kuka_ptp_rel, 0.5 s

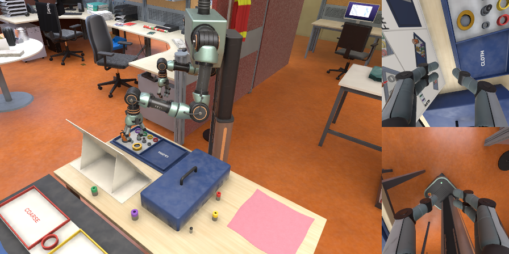R joints -28 -3 127 -5 -101 128, 255 -241 121, -4 -4 -100, -65 -76 5, 29, tips 0 -23 146, 12 23 147, -12 23 147. L joints 1 18 109 18 -107 33, 423 320 169, 3 3 -100, -89 -46 -4, 26, tips 0 22 145, 12 -21 146, -12 -21 146. Torso joints 932. Base. Camera 311 1435 966, -13 -83 -55, -99 12 4

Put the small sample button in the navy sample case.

R: PTP_REL {A1 -0.21, A2 0.48, A3 0.13, A4 0.51, A5 0.11, A6 0.31}
R: GRIP(29.1)
L: PTP_REL {A1 -0.06, A2 -0.18, A3 0.35, A4 -0.24, A5 -0.25, A6 0.03}
L: GRIP(26.4)
SET_base({forward 2.6, left 94.7, turn_left 17.09})
